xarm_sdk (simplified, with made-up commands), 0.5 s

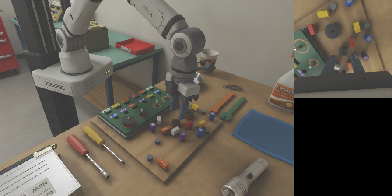R 659 -224 71, 0 0 -100, 73 -68 0, 40. Camera 743 -713 443, -30 77 -55, 92 38 2
arm.set_servo_cartesian([659.0, -224.0, 70.8, -180.0, 0.1, 46.9])
arm.set_gripper_position(310)

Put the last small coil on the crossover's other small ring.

arm.set_servo_cartesian([659.7, -224.0, 60.8, -180.0, 0.0, 46.9])
